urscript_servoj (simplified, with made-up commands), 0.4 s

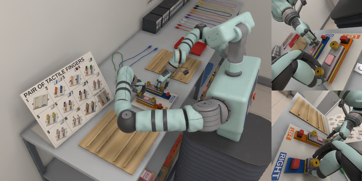R joints 80 59 -71 134 79 -69 61, 384 -47 917, -1 -2 -100, 54 84 -2, 24, tips 12 21 104, 18 57 105, 3 58 106. L joints 78 49 -62 95 133 -81 -28, 471 58 919, 0 2 -100, 30 95 2, 23, tips 13 -22 104, 18 -58 105, 3 -57 105. Torso joints 209. Base. Camera 11 926 1847, 36 -64 -68, -87 -50 1
right: servoj([1.3966, 1.0292, -1.2376, 2.3447, 1.3807, -1.2096, 1.0617])
right: rq_move(179)
right: set_thumb([0.012, 0.021, 0.104])
right: set_index([0.018, 0.057, 0.105])
right: set_middle([0.003, 0.058, 0.106])
left: servoj([1.3677, 0.8582, -1.0854, 1.6650, 2.3130, -1.4162, -0.4952])
left: rq_move(182)
left: set_thumb([0.013, -0.022, 0.104])
left: set_index([0.018, -0.058, 0.105])
left: set_middle([0.003, -0.057, 0.105])
set_torso([0.209])
set_base([0.000, 0.000, 0.0000])

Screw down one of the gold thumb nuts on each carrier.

right: servoj([1.3712, 0.9724, -1.1659, 2.0290, 2.1652, -1.2027, -0.3269])
right: rq_move(174)
right: set_thumb([0.013, 0.020, 0.104])
right: set_index([0.018, 0.058, 0.105])
left: servoj([1.4082, 1.0109, -1.2191, 2.0371, 1.5239, -1.0711, 0.7073])
left: rq_move(175)
left: set_thumb([0.013, -0.021, 0.104])
left: set_middle([0.003, -0.059, 0.105])
set_base([0.000, 0.000, -0.0002])
